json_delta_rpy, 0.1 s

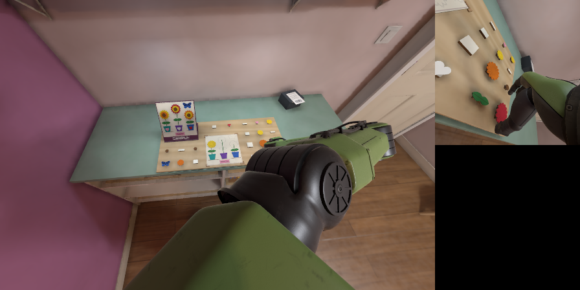R 137 -580 51, -41 -32 -85, 59 -80 1, 49, tips 15 3 125, 15 91 125, 6 44 74, -10 41 66. Base. Head -46 57. Camera 98 -51 756, 37 -39 -84, -72 -69 0

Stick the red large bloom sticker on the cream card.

{"arm": {"position": {"x": -6.3, "y": -4.3, "z": -3.2}, "rotation": {"roll": 0.2, "pitch": -0.7, "yaw": -1.2}}}
